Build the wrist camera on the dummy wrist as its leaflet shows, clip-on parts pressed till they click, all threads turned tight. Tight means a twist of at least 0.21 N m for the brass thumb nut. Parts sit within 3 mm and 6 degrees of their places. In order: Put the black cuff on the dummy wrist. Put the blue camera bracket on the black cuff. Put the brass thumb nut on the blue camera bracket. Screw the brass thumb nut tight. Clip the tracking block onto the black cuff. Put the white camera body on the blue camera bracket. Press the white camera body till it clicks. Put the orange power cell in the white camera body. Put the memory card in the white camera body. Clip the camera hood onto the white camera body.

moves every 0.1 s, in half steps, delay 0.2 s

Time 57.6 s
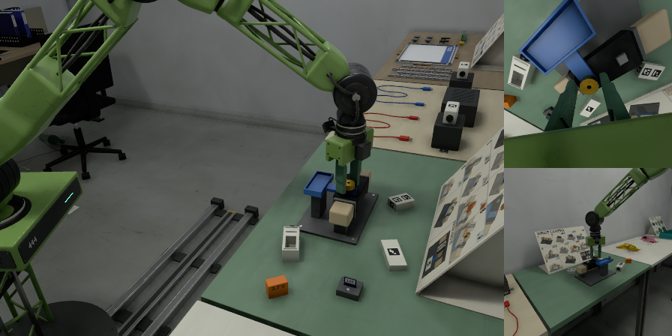C529 R543638464500600500569500572039e447512470

R500500500500500500461
hold
hold
hold
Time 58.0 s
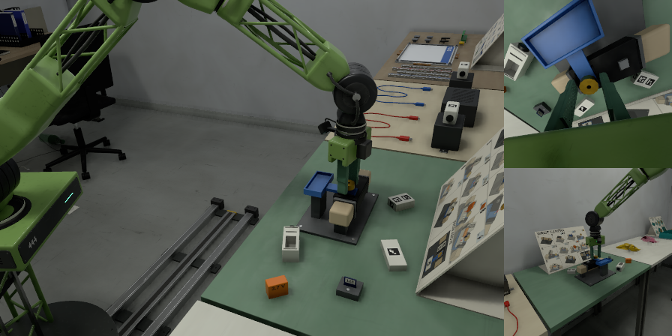C529 R543639464500600500563500578039e447512470

R500500500
hold
hold
hold
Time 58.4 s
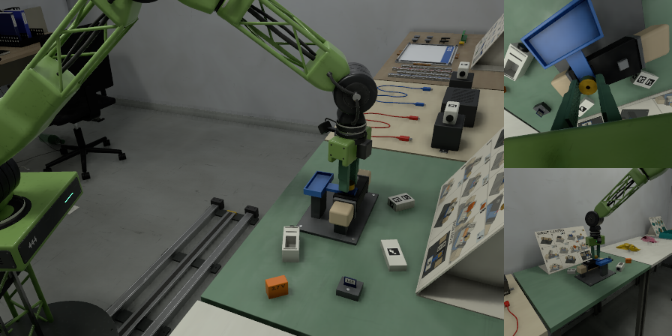C529 R543638464500600500563500578027e447512471

R500500500500534500500
R500500500500570500500
R500500498500580500500
R500500498500580500500
R500500498498580500500
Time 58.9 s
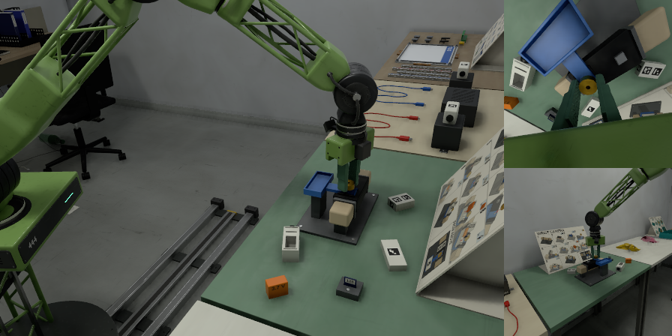C529 R543639464500600500581500559027e447512471

R500500498498580500500
R498500498500580500500
R498500498500580500500
R498500498498580500500
